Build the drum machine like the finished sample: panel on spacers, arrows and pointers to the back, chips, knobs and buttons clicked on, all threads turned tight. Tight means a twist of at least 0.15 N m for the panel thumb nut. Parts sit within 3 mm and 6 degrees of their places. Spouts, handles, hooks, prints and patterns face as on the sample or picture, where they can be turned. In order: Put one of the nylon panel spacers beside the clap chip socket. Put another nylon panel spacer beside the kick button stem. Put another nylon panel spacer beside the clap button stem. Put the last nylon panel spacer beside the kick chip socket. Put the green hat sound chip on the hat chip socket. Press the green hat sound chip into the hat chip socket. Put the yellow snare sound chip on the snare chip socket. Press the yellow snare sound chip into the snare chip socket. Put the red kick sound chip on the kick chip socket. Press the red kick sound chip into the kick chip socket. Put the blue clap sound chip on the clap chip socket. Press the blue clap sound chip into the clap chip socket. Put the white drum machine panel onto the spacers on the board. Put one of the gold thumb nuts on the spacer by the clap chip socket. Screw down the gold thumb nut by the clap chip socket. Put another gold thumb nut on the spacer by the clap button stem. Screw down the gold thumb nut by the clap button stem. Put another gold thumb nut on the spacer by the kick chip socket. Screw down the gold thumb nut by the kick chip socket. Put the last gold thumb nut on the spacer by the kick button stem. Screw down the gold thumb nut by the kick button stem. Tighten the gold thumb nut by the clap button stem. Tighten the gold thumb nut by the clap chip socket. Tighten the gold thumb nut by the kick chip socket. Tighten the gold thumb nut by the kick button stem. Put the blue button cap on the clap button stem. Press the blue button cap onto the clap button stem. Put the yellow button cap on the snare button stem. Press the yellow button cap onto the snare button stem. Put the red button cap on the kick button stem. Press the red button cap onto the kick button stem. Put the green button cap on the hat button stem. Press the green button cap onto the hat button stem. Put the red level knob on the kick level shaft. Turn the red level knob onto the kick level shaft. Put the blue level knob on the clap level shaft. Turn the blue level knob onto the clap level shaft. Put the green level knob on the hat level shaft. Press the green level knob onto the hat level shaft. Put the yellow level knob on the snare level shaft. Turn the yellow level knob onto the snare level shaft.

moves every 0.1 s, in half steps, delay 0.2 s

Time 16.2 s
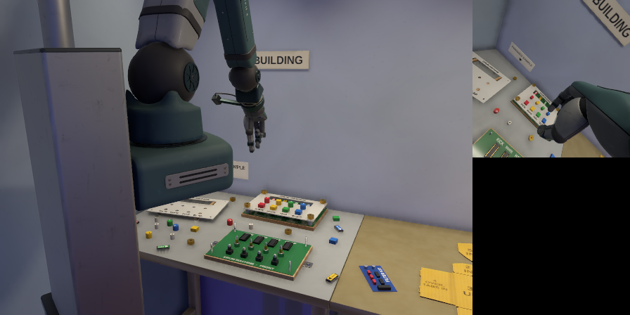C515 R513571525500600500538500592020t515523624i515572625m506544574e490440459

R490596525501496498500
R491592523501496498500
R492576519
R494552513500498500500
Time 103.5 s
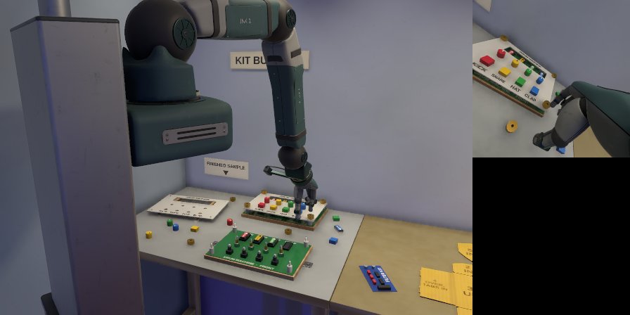C515 R561619528498600501566500575042t515508624i515585625m507544574e525484479

R591528513502512501500
R566538510501508498500
R537540504501504498500
R513530499
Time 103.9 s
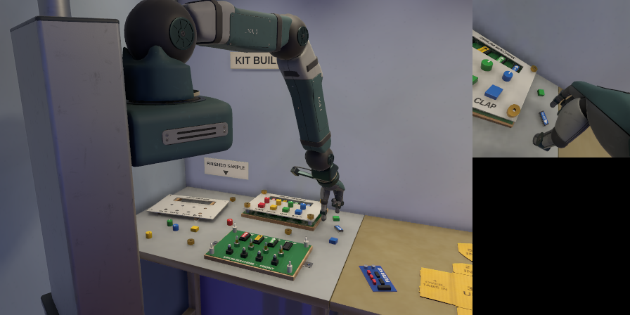C515 R577624530498600501571501570042t515508624i515585625m507544574e530495475

hold
hold
R500500500
hold
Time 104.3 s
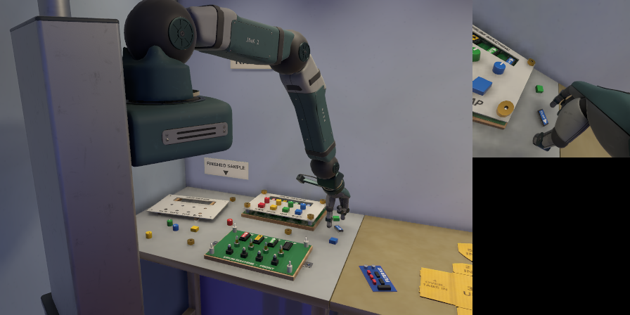C515 R579628531498600502572500570042t515508624i515585625m507544574e530500474

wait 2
R496500495498500503500
R492500490493500507500
R487498481485498511500
R481498475478496517500
R478498472476498520500
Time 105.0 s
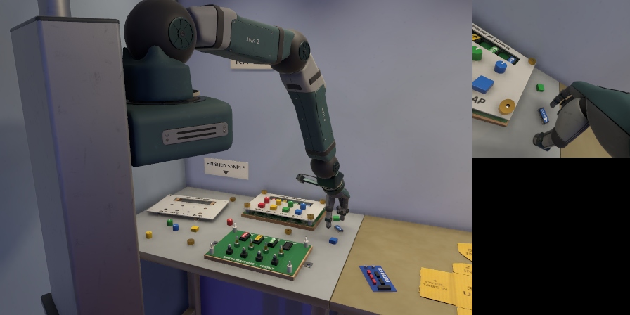C515 R577628528494600496571507570042t515508624i515585625m507544574e531498474

R480500473479498519500
R485514480484498513500
R494526488490498508500
R511520495495500504500
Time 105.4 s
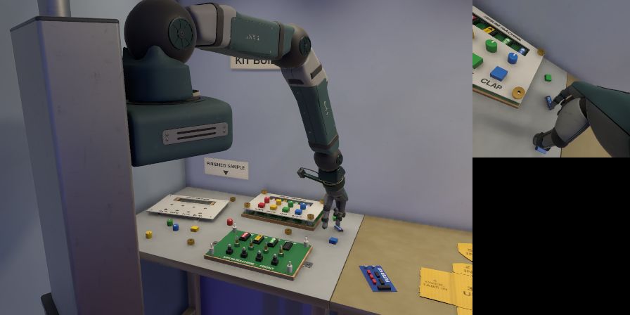C515 R573628523482597482568525569042t515508624i515585625m507544574e531498474

R525508503499504502500
R528502505
R529500508500502500500
R526500508500502500500
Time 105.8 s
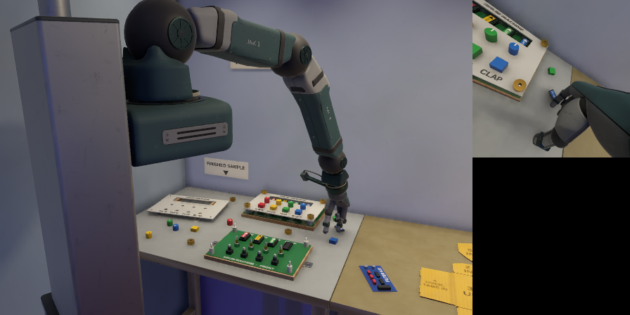C515 R576632522479596479568530567042t515508624i515585625m507544574e531504473

R522500511
R513500506
R504496501
R500480497
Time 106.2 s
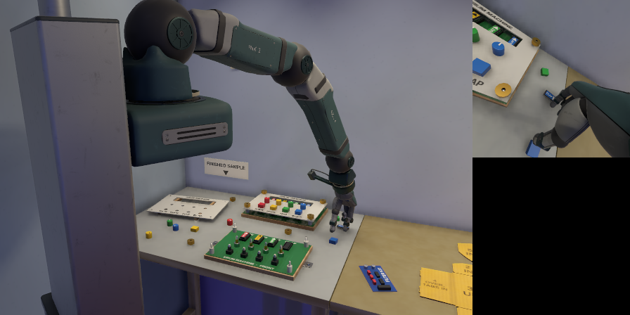C515 R580632524479595479568530567042t515508624i515585625m507544574e532508471

R500468497501500498500
R503476507509502491500
R506492519516502484500
R507502525519502484500
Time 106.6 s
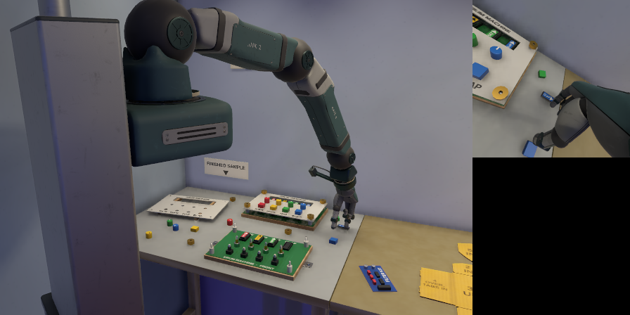C515 R581628524480596481569528567042t515508624i515585625m507544574e532502472

R507504525519502484500
R509504526520500482500
R507504525519500484500
R504502515512500489500
